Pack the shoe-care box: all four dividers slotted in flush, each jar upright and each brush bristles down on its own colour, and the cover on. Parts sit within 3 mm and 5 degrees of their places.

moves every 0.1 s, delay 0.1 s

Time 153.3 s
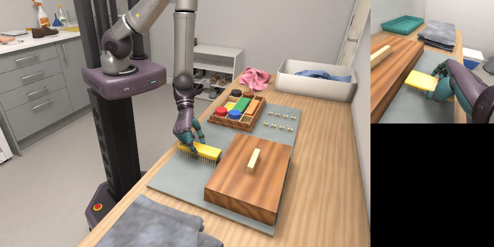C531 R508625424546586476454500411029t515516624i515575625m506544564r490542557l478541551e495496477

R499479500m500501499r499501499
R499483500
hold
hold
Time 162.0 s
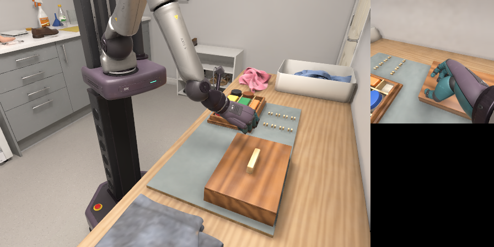C531 R548609426530583548589494454021t515521624i515572625m506543575r490540566l479539559e471496439

R498500428t500504500i500497500m500500499
R499500434501500501500t500499500i500501500m500500501r500500501
R499505448501500501500t500504499i500495499m500500499r500500499
R499510465t500499500i500501500m500500501r500500501
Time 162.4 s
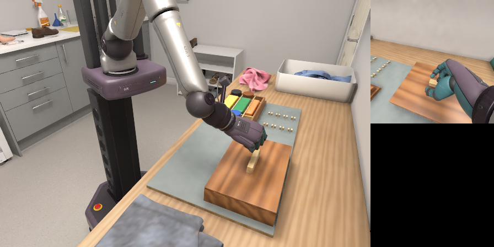C531 R548610403529582549589496454017t515524624i515570625m506543574r490540566l479539559e473504432

R499510482
Rm500500501
hold
hold
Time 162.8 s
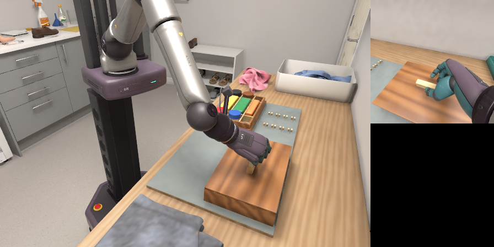C531 R548613397529582550589497454018t515524624i516570625m506543575r490540567l479539559e474508430

R499499500
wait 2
Rt500496501i500504501m500500504
Rt500486502i501513502m499502519
Rt500476501i505525501m498522541
Rt500473499i507527499m497552545
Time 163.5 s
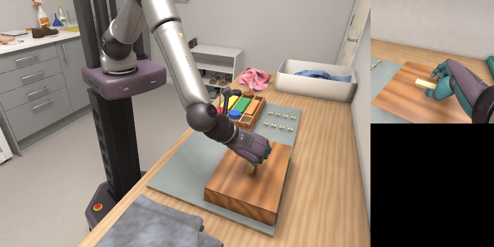C531 R548613396529582550589497454031t515515626i516579627m506543587r490540567l479539559e474508430

Rt500480498m501559529
Rt500487498i504509498m502542509
Rt500493498i502505498m502518499
Rm501506499
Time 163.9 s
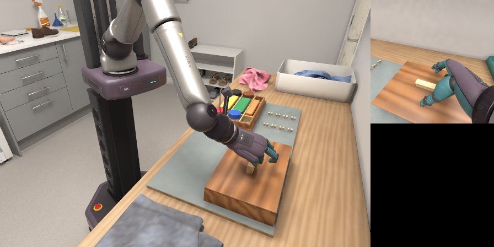C531 R548613397529582550589497454096t515490624i523603625m506603626r490540567l479539559e474508430

R499501500t500506501i500495501m500494500
R499507501t500516501i500484501m500487500
R499515501t500515501m500487500
R499518501t500512500i500489500m500488500
